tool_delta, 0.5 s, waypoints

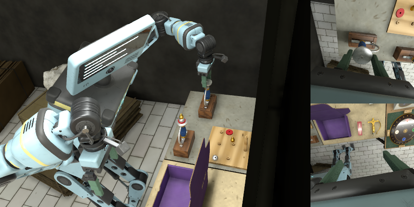R -226 698 541, 0 100 0, -23 0 -97, 110. L 120 995 1272, -1 100 1, -43 0 -90, 53. Base. Camera 1187, -9 65 75, 99 13 0

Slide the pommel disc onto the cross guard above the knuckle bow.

R500500500 L500500514500500500490 B500500500
